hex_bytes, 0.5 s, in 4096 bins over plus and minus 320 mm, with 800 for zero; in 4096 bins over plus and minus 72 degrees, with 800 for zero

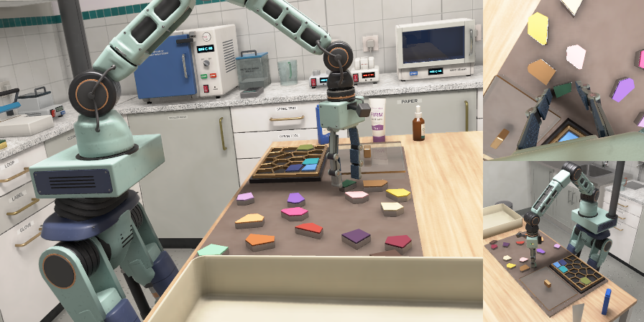R 206 395 1171, 0 100 0, -77 0 -64, 60. Base. Camera 447, -3 27 96, 99 12 0

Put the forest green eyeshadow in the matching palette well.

8007FF81F800800800B15800800800
